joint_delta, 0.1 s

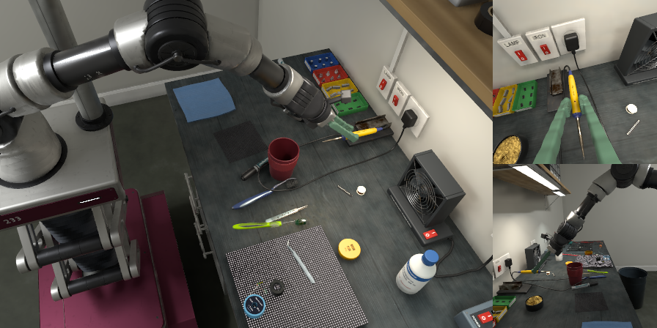R joints -74 62 14 78 54 -5 112, 125 791 90, 1 68 -73, 100 -3 -1, 15. Torso joints 192. Camera 725 290 919, -57 19 -80, 31 95 1

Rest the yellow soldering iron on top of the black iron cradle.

R420523402444547555525485
